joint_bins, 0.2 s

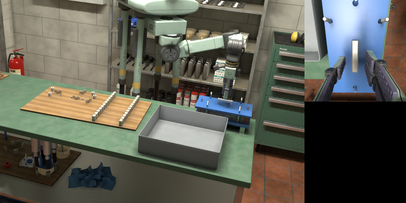R joints -68 104 77 107 72 97 91, 675 92 171, -1 -1 -100, -73 68 0, 40. Torso joints 603. Base. Camera 1988 -1041 870, -80 43 -42, 45 89 7

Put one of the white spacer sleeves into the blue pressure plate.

128 128 127 128 128 129 128 84 128 128 128 128
